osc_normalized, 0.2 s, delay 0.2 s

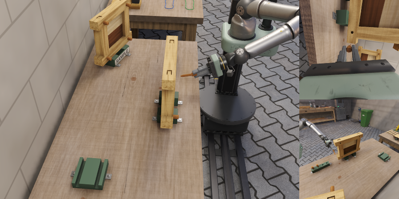R 550 -246 101, 27 -89 -37, 20 -32 92, 16. Base. Camera 1828 -258 1006, -75 -12 -65, -17 99 0

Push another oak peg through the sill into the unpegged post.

[0.101, 0.023, -0.062, -0.170, 0.075, 0.068, 1.00, 0.000, 0.000, 0.000]
